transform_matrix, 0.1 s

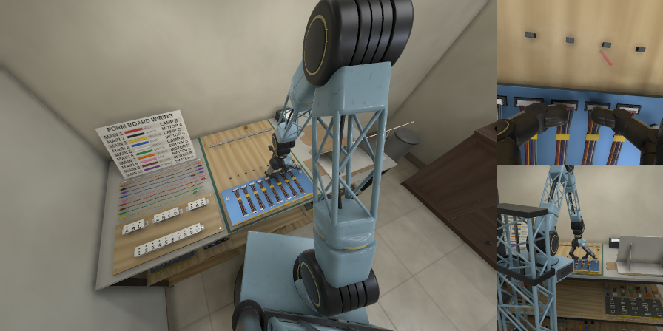R 554 105 37, 5 -7 -100, 54 -84 8, 27, tips 0 -27 158, 30 119 162, 0 24 160, -30 123 158. Base. Head 7 54. Camera 13 212 828, 59 7 -81, 12 -99 0
matrix: 0.841 0.539 0.046 0.554 0.541 -0.838 -0.067 0.105 0.002 0.082 -0.997 0.037; gripper: 0.027; thumb: 0.000 -0.027 0.158; index: 0.030 0.119 0.162; middle: 0.000 0.024 0.160; ring: -0.030 0.123 0.158
base: 0.000 0.000 0.000
head: 0.118 0.938

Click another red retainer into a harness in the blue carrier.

matrix: 0.823 0.564 0.064 0.559 0.568 -0.817 -0.096 0.097 -0.001 0.115 -0.993 0.035; index: 0.030 0.123 0.158; middle: 0.000 0.023 0.160; ring: -0.030 0.125 0.157
